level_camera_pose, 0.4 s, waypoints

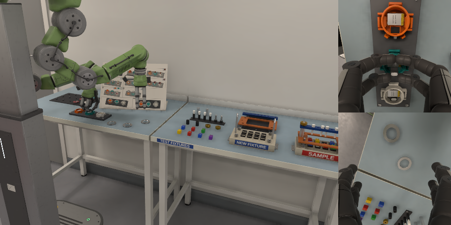R -144 477 1413, 0 100 0, -9 0 100, 126, tips 18 -74 147, 18 74 147, -18 74 147, -18 -74 147. L -462 580 1547, -12 99 5, 39 0 92, 0, tips 18 8 130, 18 -5 130, -18 -13 130, -18 13 130. Base. Camera 612, 0 36 93, 100 -1 0
R464619603500600500491500600126t500500500i500500500m500500500r500500500 L384645637488599505539500592000t500500500i500500500m500500500r500500500 B500500500

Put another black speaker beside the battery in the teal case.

L384646637482598508539499592000t500498499i500502499m500503499r500497499
